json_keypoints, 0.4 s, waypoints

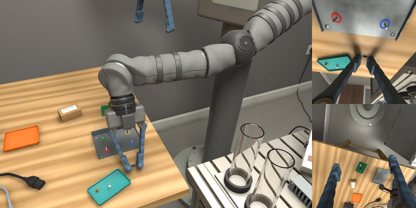R 396 -125 283, 0 0 -100, 0 100 0, 124. L 701 73 17, 20 36 -91, -87 49 0, 15. Camera 1004 431 561, -60 -54 -59, -67 75 0
{"right": {"points": [396.2, -124.7, 403.3, 396.0, -196.7, 283.2, 396.3, -52.7, 283.3]}, "left": {"points": [676.8, 30.0, 126.6, 685.8, 81.2, 17.0, 716.0, 64.1, 17.0]}}

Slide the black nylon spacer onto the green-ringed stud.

{"right": {"points": [396.6, -124.9, 403.1, 396.3, -196.8, 283.0, 396.7, -52.8, 283.2]}, "left": {"points": [676.9, 30.3, 123.7, 688.9, 79.5, 14.1, 712.9, 65.8, 14.1]}}
